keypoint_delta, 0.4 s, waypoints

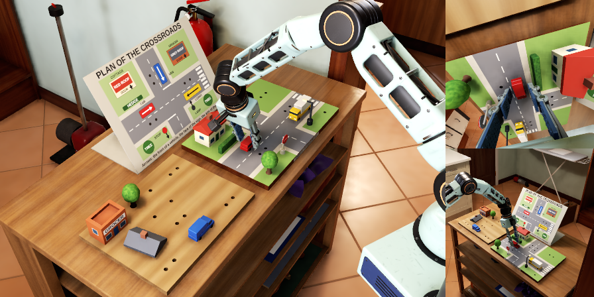R 56 931 1104, 19 93 32, -82 -3 58, 43. Camera 985, -1 66 75, 100 2 0

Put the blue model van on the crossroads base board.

R498446436443518489445498487
